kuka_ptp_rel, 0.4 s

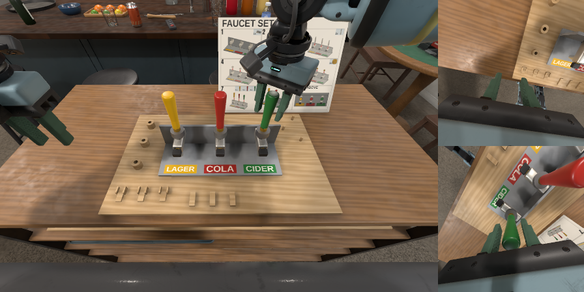R joints 142 27 -106 96 -67 85 102, 496 -113 182, 0 0 -100, 61 79 0, 41. L joints 134 67 -87 120 -74 103 -125, 405 316 192, 0 0 -100, 0 -100 0, 40. Torso joints 418. Base. Head 0 51. Camera 184 0 440, 63 0 -78, 0 -100 0

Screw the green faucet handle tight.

R: PTP_REL {A1 3.35, A2 -0.61, A3 2.73, A4 -3.54, A5 3.41, A6 5.19, A7 -1.62}
